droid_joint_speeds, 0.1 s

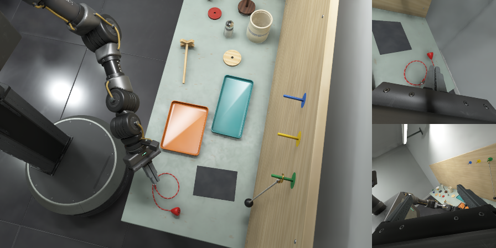R joints 34 70 25 142 -43 32 -41, 331 -239 1507, 30 95 -7, 91 -31 -29, 110. L joints 26 16 -61 83 -7 -35 -119, 563 -7 881, 61 -49 -62, -40 -87 29, 2. Torso joints 914. Camera 760 -143 2000, -15 30 -94, 93 37 -3

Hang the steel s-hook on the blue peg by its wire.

[-0.01, 0.00, 0.01, 0.00, 0.00, 0.00, 0.00, 0.00, -0.08, 0.06, -0.36, -0.20, 0.46, 0.25, -0.56, 0.62, 0.000]
